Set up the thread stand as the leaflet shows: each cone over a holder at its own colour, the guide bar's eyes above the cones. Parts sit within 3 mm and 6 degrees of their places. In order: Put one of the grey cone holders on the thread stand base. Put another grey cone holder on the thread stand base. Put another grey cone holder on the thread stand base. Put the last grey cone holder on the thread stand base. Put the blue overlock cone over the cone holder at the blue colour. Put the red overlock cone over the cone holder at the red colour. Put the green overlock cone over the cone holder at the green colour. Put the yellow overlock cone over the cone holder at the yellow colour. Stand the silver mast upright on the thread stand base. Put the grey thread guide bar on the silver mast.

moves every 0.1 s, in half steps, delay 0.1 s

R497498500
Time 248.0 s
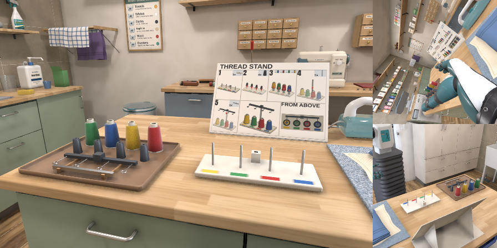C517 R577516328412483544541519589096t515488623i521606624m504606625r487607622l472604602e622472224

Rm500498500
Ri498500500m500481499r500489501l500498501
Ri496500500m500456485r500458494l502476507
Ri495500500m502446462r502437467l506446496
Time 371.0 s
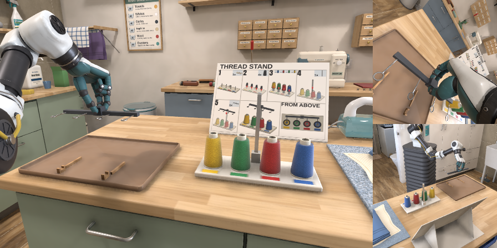C517 R437539416524597493529500596017t515530625i523563625m506562625r490542557l478541552e421533329

R611466492
R612474491
R610476489
R609478491
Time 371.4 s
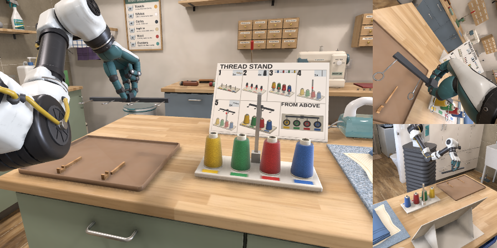C517 R458532415524597493529500596017t515530625i523563625m506562625r490542556l478542551e441531332

R609476491
R609476491
R612478491
R613478492
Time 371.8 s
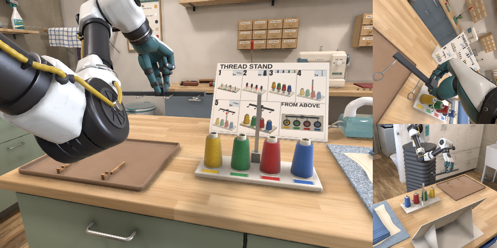C517 R481528414524597492529500596017t515530625i523563625m506562625r490542556l478542551e462526329

R611478492
R612476491
R609476491
R612476491
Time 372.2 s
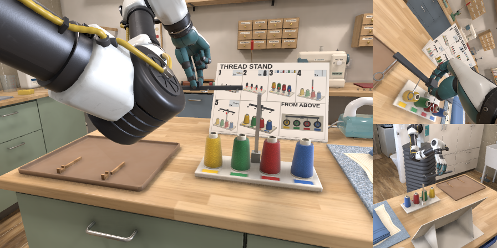C517 R504524413524597492529501596017t515530625i523563625m506562625r490542556l478542551e481517324

R611476492
R612476491
R605480490
R595484491
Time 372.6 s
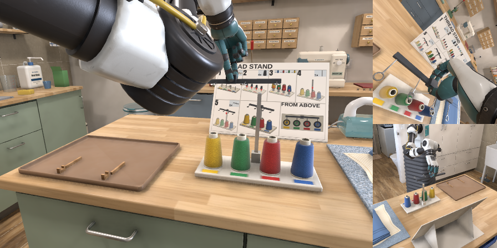C517 R528521412524597492529501596017t515530625i523563625m506562625r490542556l478542551e491506322

R573500493
R548520495
R522530496
R507524497
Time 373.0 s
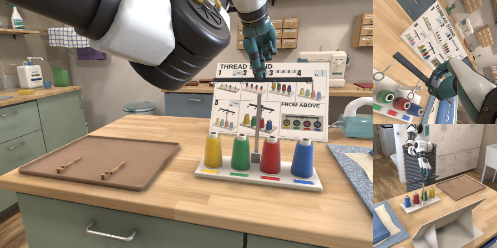C517 R544521411524597492529500596017t515530625i523563625m506562625r490542556l478542551e492501324

R500512497
hold
R495498497
Rt499512497r500501500
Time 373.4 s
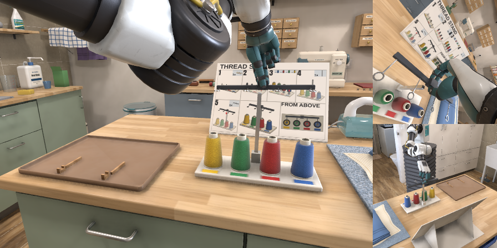C517 R545525411524597492529500596017t515530625i523563625m506562625r490542556l478542551e492502323

hold
hold
R495496494
R491498491
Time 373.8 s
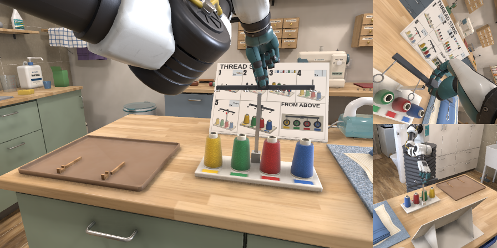C517 R545525411524597493529500596017t514530625i523562625m506562625r490543556l478542551e492502323

R491498489499498502500
R491498489500498503500
R492498487502498501500
R492498487502498501500
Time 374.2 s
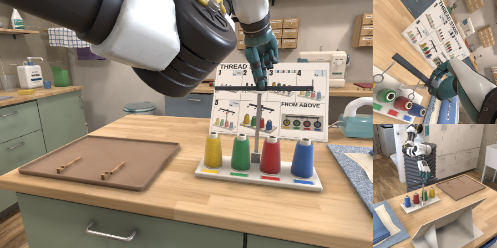C517 R544526410524597493528501596017t514530625i523562625m506562625r490543556l478542551e494502321

R491500489
R493500493499498502500
R493502495
R495504497
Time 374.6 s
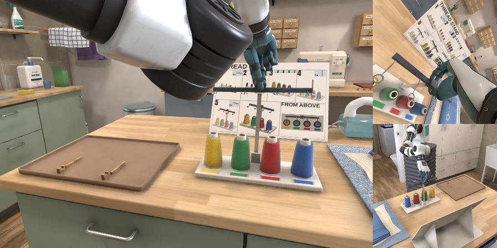C517 R543527408523597493527500596017t514530625i523562625m506562625r490543556l478542551e496502317

R498504496
R498502496
R498502496
R497504498
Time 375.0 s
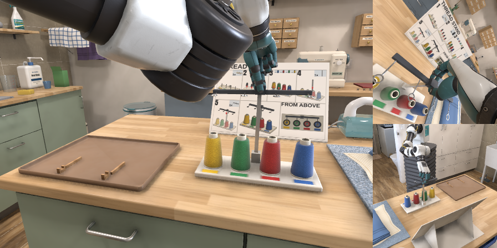C517 R543528408523597493527501596017t514530625i523562625m506562625r490543556l478542551e496502317

R497506498
R497508498
R498508496
R498508496
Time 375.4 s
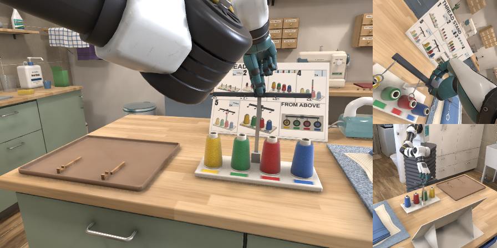C517 R543530408523597493527501596017t514530625i523562625m506562625r490543556l478542551e496503316

R498506496t501512497
R498506496
hold
hold
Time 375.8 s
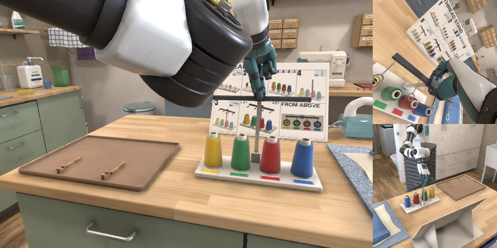C517 R543532408523597493527501596017t514530625i523562625m506562625r490543556l478542551e496504316

R497498498t501509498i500497499m500495498
Rt500503499i500499499m500498499
Rt500499500i500501500m500501500
Rt500497500i500503500m500503500
Rt500495500i500505500m500505500
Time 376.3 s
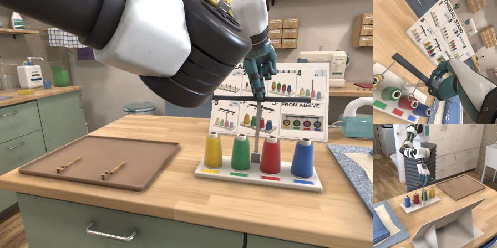C517 R543532408523597493527501596019t514528625i524563625m506563625r490543556l478542551e496504316

Rt500484499i500516500m500517500r500498503l500499504
Rt501486499i500515500r500499503l500499503
R498496496501500498500t501491500r500498506l501498506
Rr500499504l500499503
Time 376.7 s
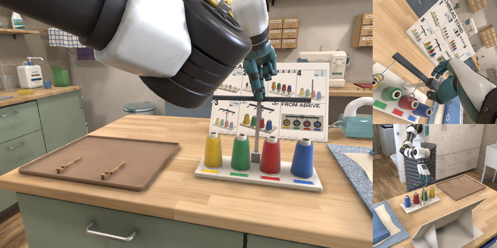C517 R543533408523597493527501596047t515515624i524577625m506577625r490542558l478541553e496504316

Rl500500503
R495492497r500500502l500500502
R491476499r500500502
R482454497r500500502
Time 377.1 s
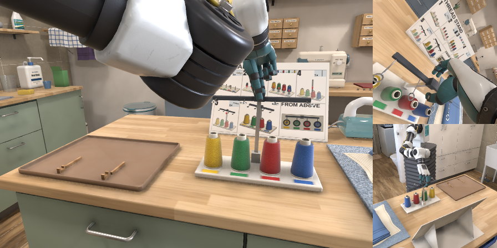C517 R543533408523597493527500596053t515513625i524580625m506580625r490541563l478540558e496504315

R469432493r500500502l501500501
R455420483
R447420475
R446434469
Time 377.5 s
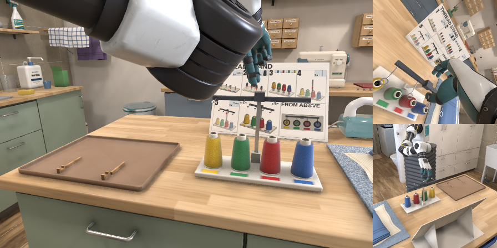C517 R537521407524597494527500596053t515513625i524580625m506581625r490541565l479539559e499501314

R455452473
R468466480
R481482489
hold
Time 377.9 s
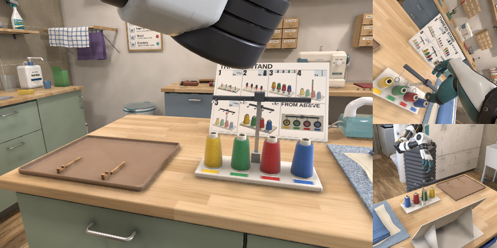C517 R529511403524597494527500596053t515513625i524580625m506581625r490541566l479539559e505493307

hold
hold
hold
hold
